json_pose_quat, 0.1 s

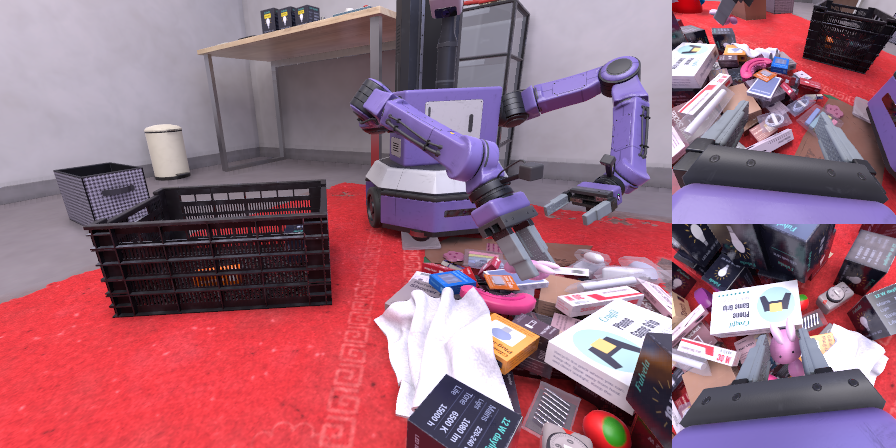R 771 -166 202, 60 28 -75, 42 -91 0, 41. L 492 144 176, 18 -91 -36, -98 -17 -7, 94. Camera 1198 -544 461, -93 12 -34, 14 99 -4
{"right": {"position": [0.771, -0.166, 0.202], "rotation": [0.076, -0.915, -0.199, -0.343], "gripper": 0.041}, "left": {"position": [0.492, 0.144, 0.176], "rotation": [0.342, 0.619, -0.545, 0.450], "gripper": 0.094}}

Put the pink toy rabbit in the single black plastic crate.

{"right": {"position": [0.767, -0.168, 0.221], "rotation": [0.077, -0.915, -0.200, -0.341], "gripper": 0.028}}
